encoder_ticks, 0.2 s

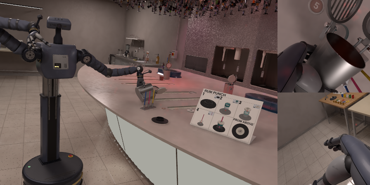R joints 2 124 40 137 -98 72 -27, 448 -235 487, 70 43 -56, 48 -87 -7, 96, tips 15 -12 123, 21 106 124, 4 106 125, -13 107 122, -28 104 102. L joints -22 57 52 77 71 -89 111, 369 695 122, 78 -36 -51, 37 -38 85, 79, tips 17 6 123, 21 -87 125, 4 -88 126, -12 -90 122, -27 -87 110. Torso joints 792. Base. Camera 1885 -647 584, -74 63 -23, 62 78 10
2069,3460,2499,3612,933,2866,1742,96,15,-12,123,21,106,124,4,106,125,-13,107,122,-28,104,102,1800,2702,2641,2929,2852,1036,3316,79,17,6,123,21,-87,125,4,-88,126,-12,-90,122,-27,-87,110,792,0,0,2048

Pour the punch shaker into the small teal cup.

2072,3454,2497,3614,932,2867,1740,96,15,-12,123,21,106,124,4,106,125,-13,107,122,-28,104,102,1815,2730,2622,2892,2880,1006,3310,63,17,-37,125,20,-53,119,4,-65,122,-12,-85,122,-27,-86,110,792,0,0,2048
